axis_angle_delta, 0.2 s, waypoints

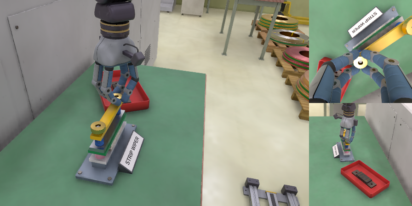R 745 -296 125, 0 0 -100, 59 81 1, 2, tips 19 -9 146, 18 9 146, -18 9 146, -18 -9 146. Base. Camera 578 185 433, 12 -83 -54, -98 -19 6

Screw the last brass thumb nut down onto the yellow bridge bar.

position: 0.0 0.0 0.1; rotation: 0.00 0.00 -1.00 28.5; gripper: 0.0; thumb: 0.0 0.5 -0.2; index: 0.0 -0.6 -0.3; middle: 0.0 -0.8 -0.3; ring: 0.0 0.7 -0.3
base: 0.0 0.0 0.0
